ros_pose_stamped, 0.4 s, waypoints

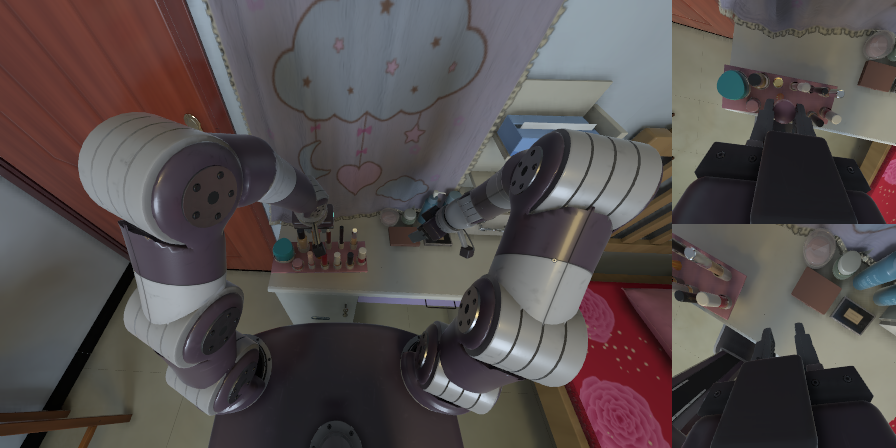R 413 -244 948, 29 26 -92, 64 -77 -2, 31. L 405 51 993, 34 0 -94, 2 -100 0, 29. Base. Head 0 54. Camera 18 -4 1552, 58 0 -81, 0 -100 0
right_pose: {position: {x: 0.4125, y: -0.2436, z: 0.9475}, orientation: {x: -0.922, y: -0.332, z: -0.184, w: 0.075}}
right_gripper: {position: 0.0311}
left_pose: {position: {x: 0.4046, y: 0.0512, z: 0.9933}, orientation: {x: -0.985, y: -0.008, z: -0.172, w: 0.000}}
left_gripper: {position: 0.0291}
base: {forward: 0.0000, left: 0.0000, turn_left: 0.000}
head: {pan: 0.000, tilt: 0.948}

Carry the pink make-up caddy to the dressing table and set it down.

right_pose: {position: {x: 0.4118, y: -0.2430, z: 0.9481}, orientation: {x: -0.922, y: -0.332, z: -0.184, w: 0.074}}
left_pose: {position: {x: 0.4035, y: 0.0519, z: 0.9956}, orientation: {x: -0.985, y: -0.008, z: -0.173, w: -0.001}}
left_gripper: {position: 0.0000}
base: {forward: 0.0130, left: -0.0271, turn_left: -0.040}
